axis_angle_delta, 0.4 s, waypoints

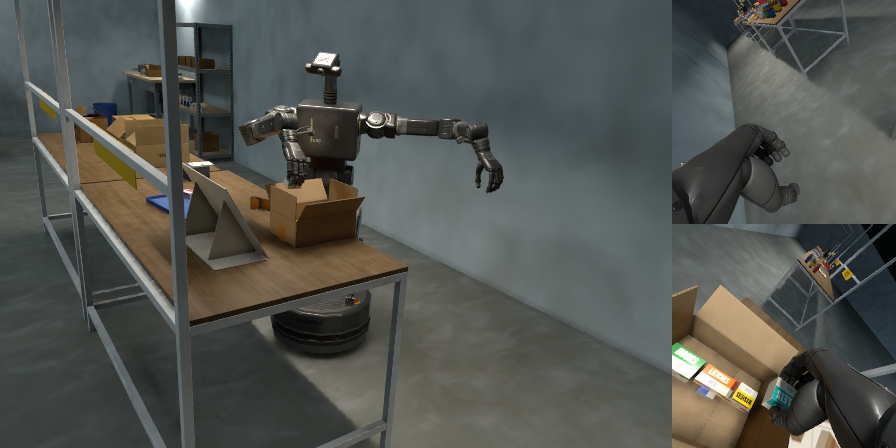R 654 4 1001, 7 -8 -99, 75 66 -1, 34, tips 15 21 124, 21 70 125, 4 71 125, -13 71 122, -28 68 110. L 408 694 979, -6 -5 -100, -76 -64 7, 40, tips 15 -19 124, 21 -74 126, 4 -75 125, -13 -75 121, -27 -77 109. Base. Camera 2499 445 1491, -93 -15 -32, -17 98 5

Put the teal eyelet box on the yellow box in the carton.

right position: 0.8 2.2 -9.6; rotation: 0.15 -0.01 0.99 2.7; gripper: 1.9; thumb: 0.0 1.3 -0.3; index: 0.0 -0.7 -0.1; middle: 0.0 -0.4 -0.1; ring: 0.0 -0.2 -0.1; little: 0.0 0.0 0.0
left position: 0.0 0.0 0.0; rotation: 0.24 -0.97 -0.05 0.1; gripper: 4.0; thumb: 0.0 0.1 0.0; index: 0.0 0.0 0.0; middle: 0.0 -0.1 0.0; ring: 0.0 -0.1 0.0; little: 0.0 0.0 0.0
base: 0.0 0.0 0.0
